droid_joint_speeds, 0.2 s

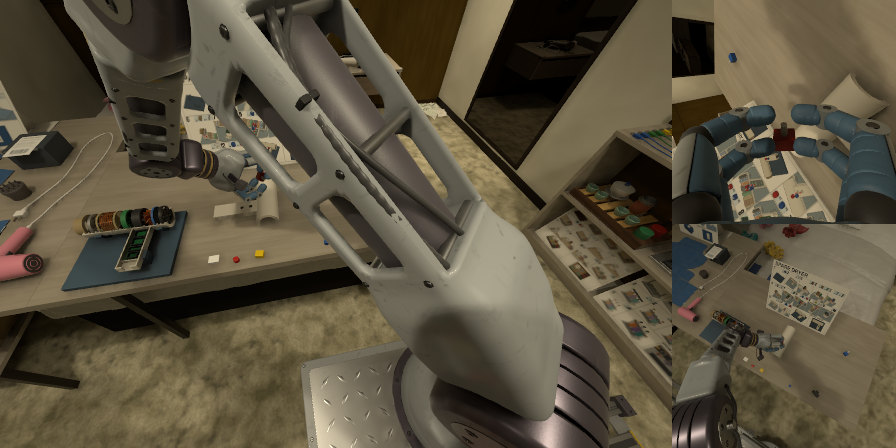R joints -43 43 95 -52 64 -48, 822 260 124, 40 -60 -69, -41 56 -72, 13, tips 18 -15 131, 18 14 130, -18 17 131, -18 -17 131. Torso joints 394. Base. Camera 292 175 559, 62 -12 -78, -20 -98 0

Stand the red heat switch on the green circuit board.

[-0.31, 0.07, -0.07, -0.26, 0.06, -0.77, 0.90, 0.000, 0.000, 0.000, 0.000, 0.000, 0.000, 0.000, -0.005, -0.003, 0.000, 0.000, 0.000, 0.000, 0.000, 0.000, 0.00]
